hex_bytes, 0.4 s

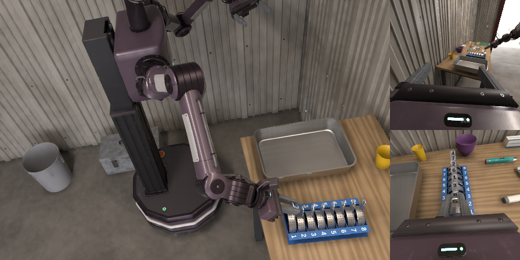R 150 1004 537, 80 60 4, 5 0 -100, 19. L 128 853 1316, 49 7 -87, -87 8 -49, 110. Camera 1140, -11 75 65, 99 14 0

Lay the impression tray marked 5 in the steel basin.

A377386288487EC933FFF8008007FA800800800000
